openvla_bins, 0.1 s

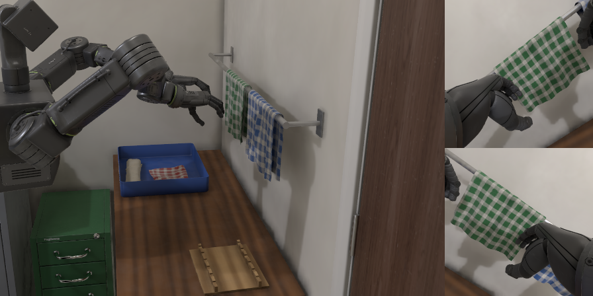R -35 -89 1547, 43 72 54, 86 -51 1, 43, tips 12 11 104, 18 67 105, 4 68 105, -11 68 102, -23 70 92. L -72 -147 1715, 50 83 27, -86 52 -1, 44, tips 12 -11 104, 18 -67 105, 3 -67 105, -11 -68 102, -23 -70 92. Base. Camera 781, 2 -94 -33

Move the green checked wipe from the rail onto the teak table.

130 125 127 128 130 123 139 128 128 128 128 128 128 128 128 128 128 128 128 128 128 128 130 125 127 129 129 123 139 128 128 128 128 128 128 128 128 128 128 128 128 128 128 128 128 128 128
